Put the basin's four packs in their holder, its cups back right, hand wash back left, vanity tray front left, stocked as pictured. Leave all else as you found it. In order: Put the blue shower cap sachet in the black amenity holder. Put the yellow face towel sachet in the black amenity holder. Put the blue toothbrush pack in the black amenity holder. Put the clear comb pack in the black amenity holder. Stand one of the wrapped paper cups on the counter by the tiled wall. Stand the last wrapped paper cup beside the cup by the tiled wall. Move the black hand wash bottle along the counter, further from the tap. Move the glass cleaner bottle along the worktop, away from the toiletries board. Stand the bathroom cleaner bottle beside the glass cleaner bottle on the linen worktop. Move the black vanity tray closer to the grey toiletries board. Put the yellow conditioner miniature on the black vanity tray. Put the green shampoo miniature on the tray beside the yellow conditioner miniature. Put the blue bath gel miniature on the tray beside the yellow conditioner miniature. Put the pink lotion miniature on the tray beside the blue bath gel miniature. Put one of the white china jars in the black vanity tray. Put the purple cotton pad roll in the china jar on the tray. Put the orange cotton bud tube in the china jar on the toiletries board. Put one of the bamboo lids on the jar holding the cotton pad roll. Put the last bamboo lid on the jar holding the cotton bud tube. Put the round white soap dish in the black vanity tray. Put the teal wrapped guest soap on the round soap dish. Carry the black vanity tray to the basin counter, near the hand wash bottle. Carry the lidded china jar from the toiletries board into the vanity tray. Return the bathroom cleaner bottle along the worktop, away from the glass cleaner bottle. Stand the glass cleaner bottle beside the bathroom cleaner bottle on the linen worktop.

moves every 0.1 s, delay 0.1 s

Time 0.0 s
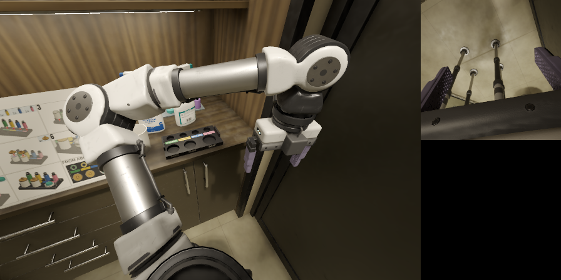C543 R534577305499600500599501516110e448541307

hold
R500498500
R500492500e500492500
R500484500e500484500
R500477500e500478500
R500473500e501476499
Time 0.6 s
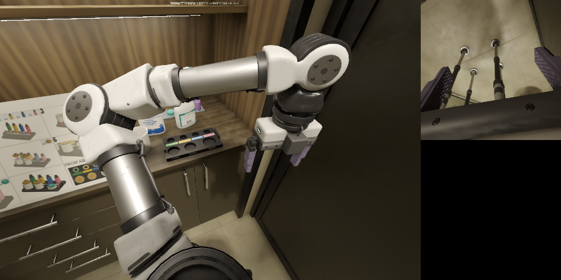C543 R534576305499600500599501516110e448542307

R500475500e501477500
R500477500e500478500
R500480500e500479500
R500480500e500480500
R500481500e500480500
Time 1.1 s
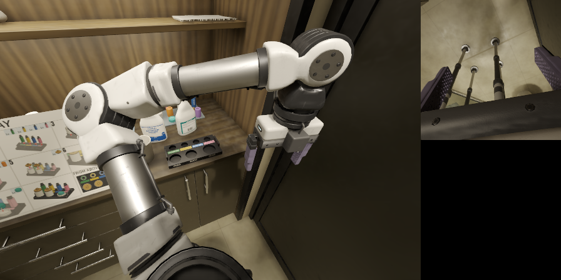C543 R534575305499600500599501516110e448542307

R500480500e500479500
R500479500e500479500
R500482500e499481501
R500489500e499485501
hold
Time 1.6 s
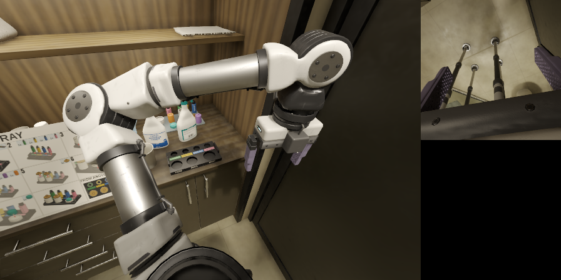C543 R534577305499600500599501516110e448541307

hold
hold
hold
hold
B500500501
B501501505
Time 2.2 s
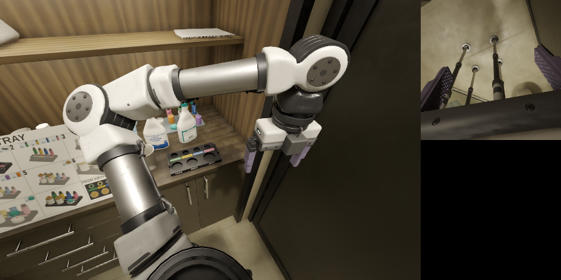C543 R534577305499600500599501516110e448541307

B503502512
B504503519
B506504526
B507505532
B509506538
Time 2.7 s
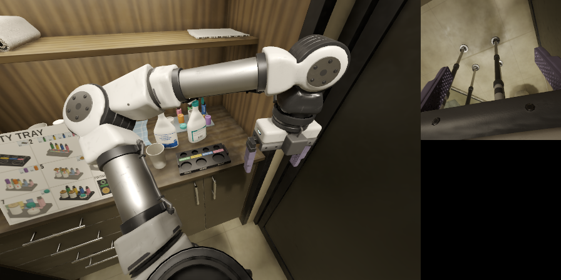C543 R534577305499600500599501516110e450541307

B510507544
B511508550
B512508555
B513509560
B514510565
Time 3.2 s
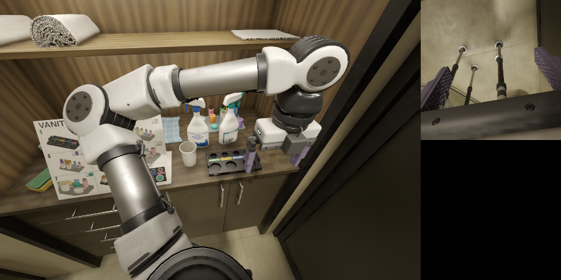C543 R534577305499600500599501516110e451541308

B515511569
B515512573
B516513576
B517513579
B518513581
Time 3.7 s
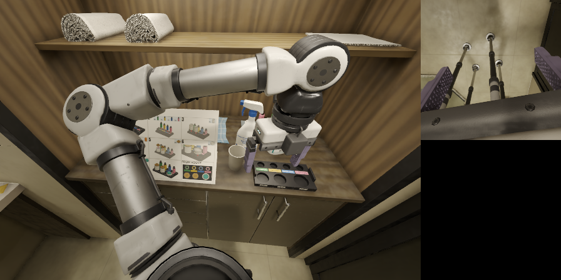C543 R534577305499600500599501516110e448541307

B518514583
B518514584
B518514585
B518514585
B518514585
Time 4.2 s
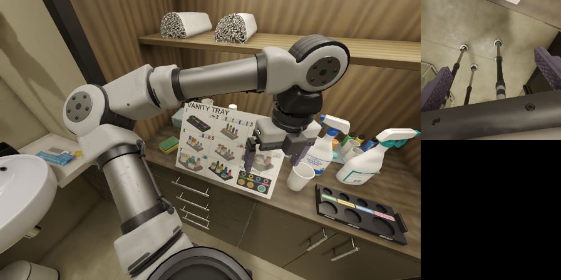C543 R534577305499600500599501516110e448541307

B517514584
B517513582
B517513580
B517512578
B516512575
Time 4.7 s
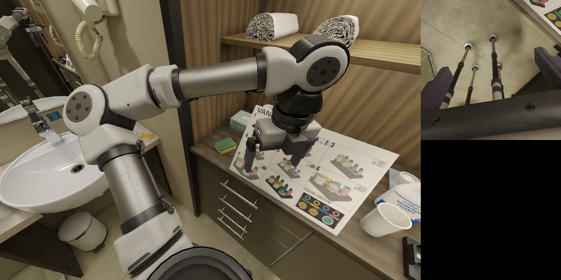C543 R534577305499600500599501516110e448541307

B515512571
B514511566
B514510562
B513509558
B512508553
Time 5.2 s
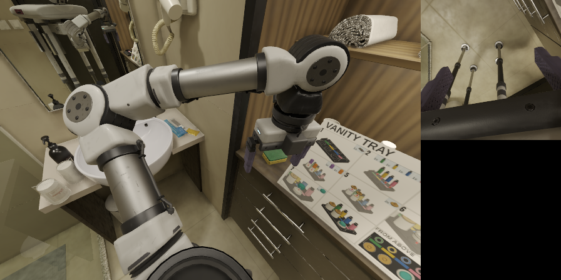C543 R534577305499600500599501516110e448541307

B510507547
B509506541
B507505535
B506505528
B505504522
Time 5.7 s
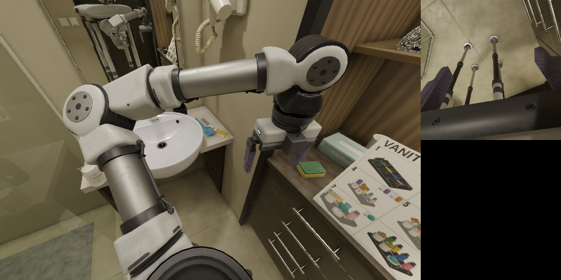C543 R534577305499600500599501516110e448541307

B504502515
B502501508
hold
hold
hold
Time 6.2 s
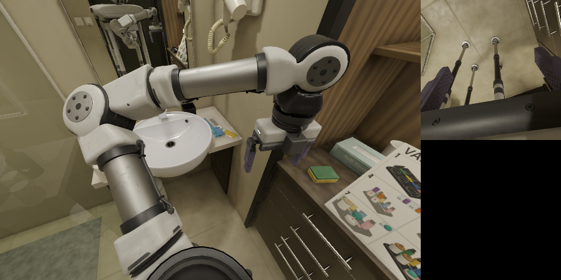C543 R534577305499600500599501516110e448541307

hold
hold
B505499502
B514496505
B526493510
B537491514
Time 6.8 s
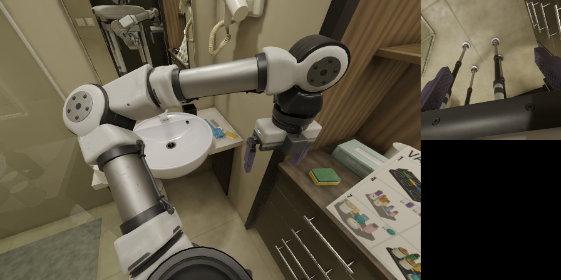C543 R534577306499600500599501516110e448541307

B546489517
B553486520
B560485522
B564484524
B566484525
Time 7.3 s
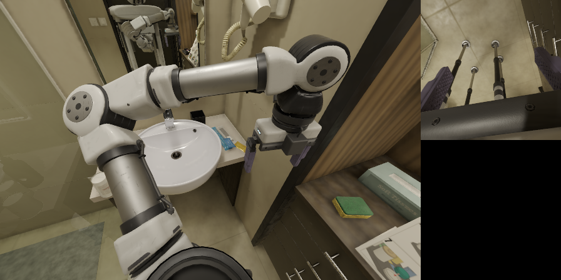C543 R534577305499600500599501516110e448541304

B566484525
B565484524
B562484523
B556486521
B548488518
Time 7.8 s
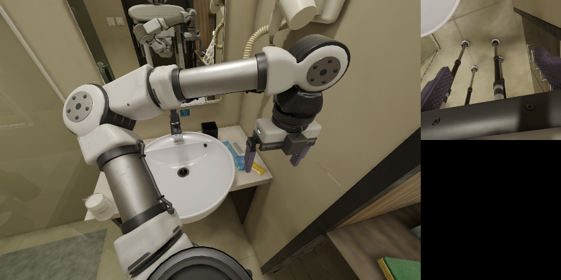C543 R534577305499600499599501516110e448541306

B539490515
B529492511
B519495507
hold
hold
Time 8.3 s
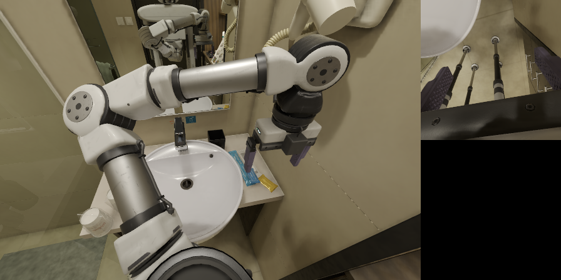C543 R534577305499600499599501516110e448541307

hold
hold
hold
hold
hold
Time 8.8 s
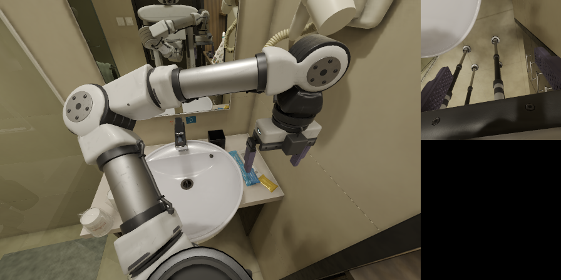C543 R534577305499600500599501516110e448541307

R496511504499500500500
R493524510
R493536518498500500500
R497542523497500500500
R504544527493499500500
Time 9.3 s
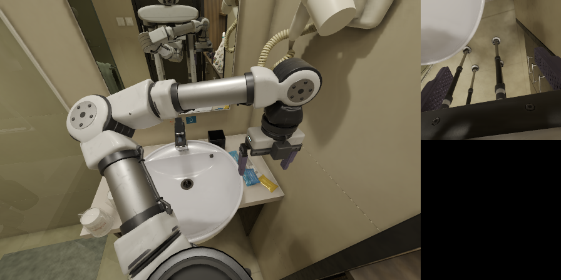C543 R532593313499600495599501517110e444550309

R508542529490499499460
R511540531490499499460
R513539532491499499460
R514539532492499500500
R513539533492499500500
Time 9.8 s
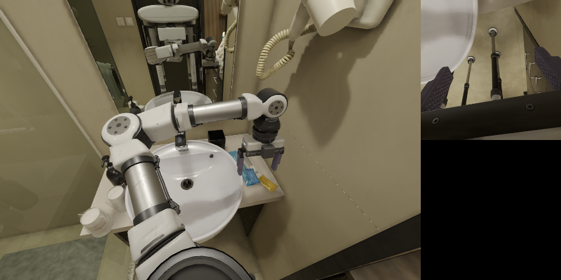C543 R538612328501598479598503518096e451566318

R513539533492500499468
R513539532492500499500
R513539532492499499500
R512538532491499500500
R511539532492499500500
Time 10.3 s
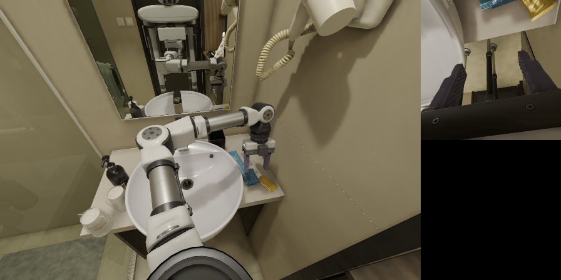C543 R544633345502593463598505518064e463580326

R510540533494499500500
R508540533495499499500
R506538531496500499500
R503531525497500500500
R502522518498500500500
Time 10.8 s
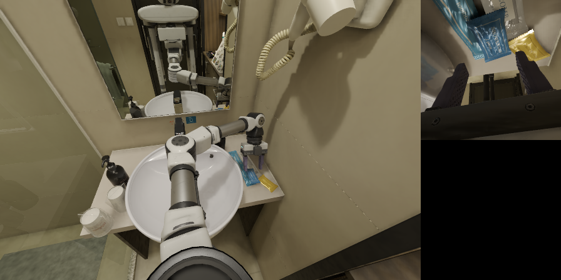C543 R547653360503588453598507518064e478591330

R501511509
hold
hold
hold
hold
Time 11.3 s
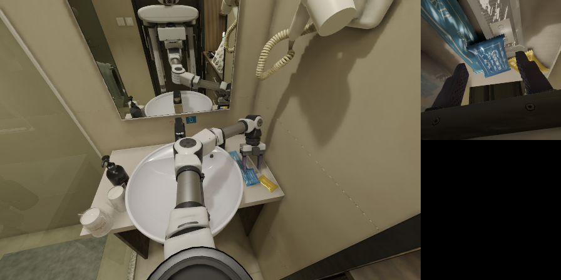C543 R548656363503588453598507518064e480593330

R499506504502498502500
R498512507503496504500
R498514505
R499512502
hold
hold
